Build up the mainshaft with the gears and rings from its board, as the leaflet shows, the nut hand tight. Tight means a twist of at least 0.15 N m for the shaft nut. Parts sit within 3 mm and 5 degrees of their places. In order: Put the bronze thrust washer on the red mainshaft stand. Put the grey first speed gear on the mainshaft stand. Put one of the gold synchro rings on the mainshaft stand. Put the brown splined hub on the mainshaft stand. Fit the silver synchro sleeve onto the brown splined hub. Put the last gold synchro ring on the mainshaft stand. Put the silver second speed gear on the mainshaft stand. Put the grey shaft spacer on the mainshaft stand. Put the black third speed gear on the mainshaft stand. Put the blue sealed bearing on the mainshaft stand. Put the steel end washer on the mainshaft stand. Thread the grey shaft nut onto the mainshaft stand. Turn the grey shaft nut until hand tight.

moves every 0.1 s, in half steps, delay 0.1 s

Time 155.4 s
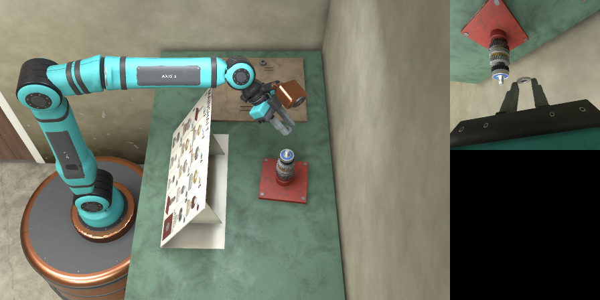C556 R540800465562569464550500587027

R496488418
R496504444500502500500
R495514464
R496516482
R498514493
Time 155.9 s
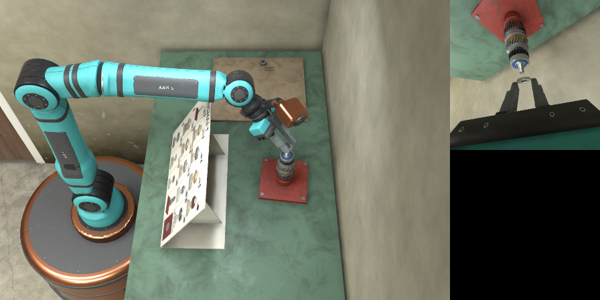C556 R540800450562569463551500586027

hold
hold
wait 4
R498498503
hold
hold
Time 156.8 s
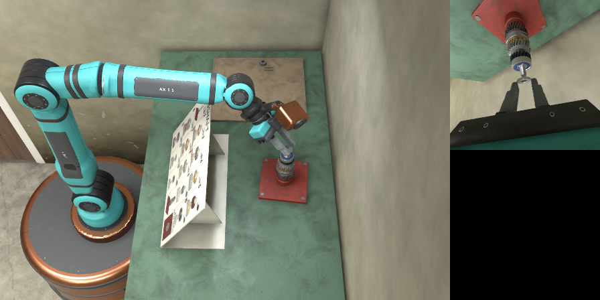C556 R540802450562569463551500586027

hold
hold
R498500499
R498502499
R497506500
R497508500
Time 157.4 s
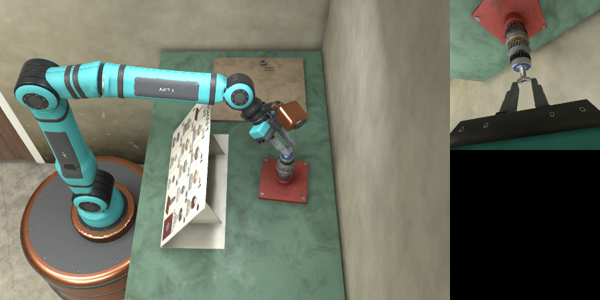C556 R540802450562569463551500586027

R497510500
R497510500
R499510502
R500510500
R498510499
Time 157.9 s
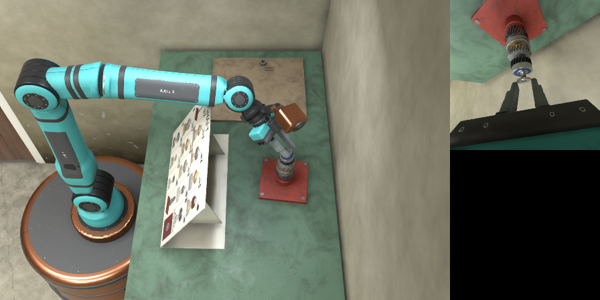C556 R540805450562569463551500586027

R498510499
R497510500
R497510500
R497510500
R497508500
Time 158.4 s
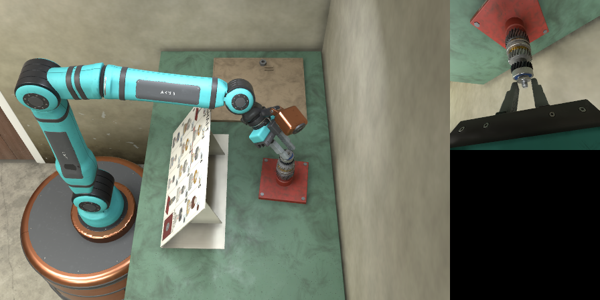C556 R540808450562569463551500586027

hold
hold
E501502
E508517
E521544
